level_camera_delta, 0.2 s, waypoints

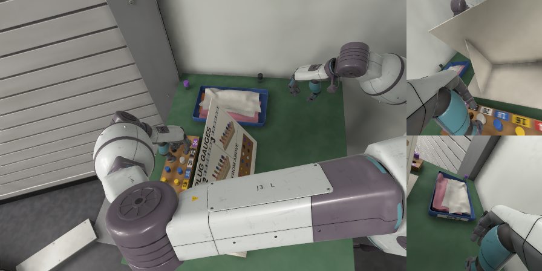R 268 857 688, 1 100 1, -74 0 67, 36, tips 21 29 154, 30 86 154, 6 86 154. L -208 861 469, 7 99 -10, -86 1 -50, 15, tips 21 -33 153, 23 -83 155, 9 -54 93. Base. Camera 945, -12 84 53, 99 14 0

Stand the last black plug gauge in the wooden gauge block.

R500500500t500500499i500500500m500500500 L501498508502500501501t500501500i500499500m500500500 B500500500
